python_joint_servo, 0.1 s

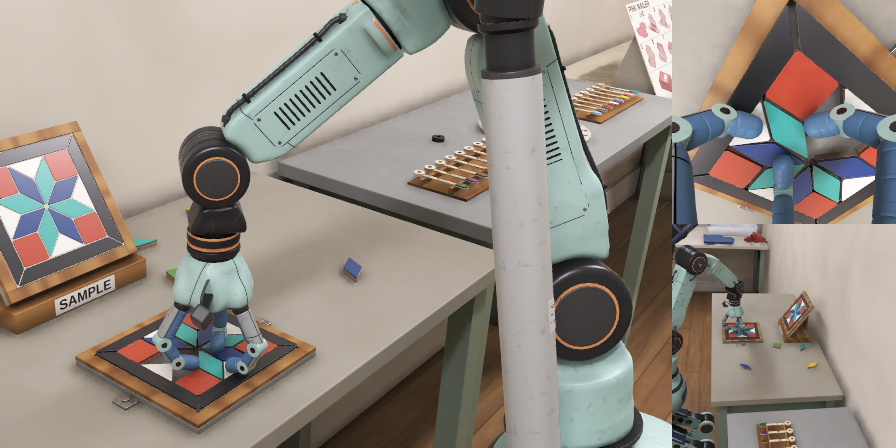R joints -43 5 117 -11 49 44, 289 261 19, 1 0 -100, 100 10 1, 39, tips 0 -28 132, 24 13 132, -24 13 133. Torso joints 123. Base. Camera -327 895 597, 53 -75 -40, -80 -59 5
arm.servo_j([-0.743, 0.093, 2.046, -0.192, 0.847, 0.760])
arm.gripper.move(0.039)
arm.move_thumb(0.000, -0.028, 0.132)
arm.move_index(0.024, 0.013, 0.132)
arm.move_middle(-0.024, 0.013, 0.133)
torso.move(0.123)
base.move(0.000, 0.000, 0.000)

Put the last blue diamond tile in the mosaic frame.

arm.servo_j([-0.744, 0.086, 2.042, -0.190, 0.858, 0.758])
arm.move_thumb(0.000, -0.027, 0.132)
arm.move_index(0.024, 0.014, 0.132)
